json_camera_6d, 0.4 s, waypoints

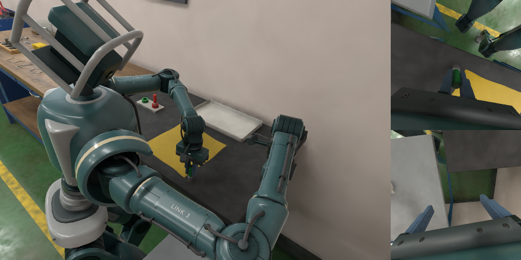R 206 171 703, -4 83 56, 53 -46 72, 110. L -16 157 943, -5 82 56, -85 -34 41, 17. Base. Camera 710, 4 -82 -57
{"right": {"position": [0.206, 0.171, 0.703], "rotation": [-0.848, -0.325, 0.418, 0.528, -0.456, 0.716], "gripper": 0.110}, "left": {"position": [-0.016, 0.157, 0.943], "rotation": [-0.529, 0.456, -0.716, -0.847, -0.337, 0.411], "gripper": 0.017}, "base": [0.000, 0.000, 0.000]}

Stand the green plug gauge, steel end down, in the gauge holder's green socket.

{"right": {"position": [0.206, 0.171, 0.703], "rotation": [-0.848, -0.325, 0.418, 0.528, -0.456, 0.716], "gripper": 0.110}, "left": {"position": [-0.010, 0.066, 0.880], "rotation": [-0.529, 0.457, -0.716, -0.847, -0.336, 0.411], "gripper": 0.000}, "base": [0.000, 0.000, 0.000]}
